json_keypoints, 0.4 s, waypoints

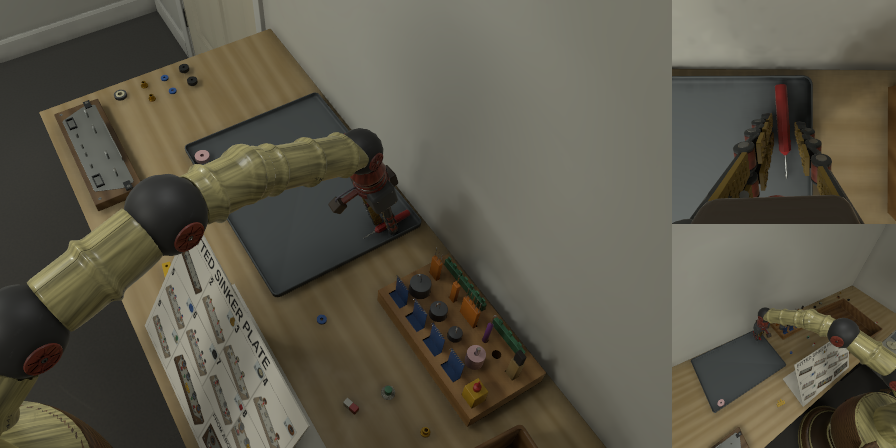R 771 448 29, 25 10 -96, 34 -94 -1, 28. Base. Camera 491 -356 1196, 12 57 -81, 98 -22 -1
{"arm": {"points": [740.8, 436.2, 145.0, 762.8, 470.3, 29.6, 779.0, 425.6, 29.3]}, "base": [0.0, 0.0, 0.000]}

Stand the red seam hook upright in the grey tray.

{"arm": {"points": [740.8, 436.2, 142.8, 766.6, 460.0, 27.3, 775.6, 435.1, 27.3]}, "base": [0.0, -0.1, 0.000]}
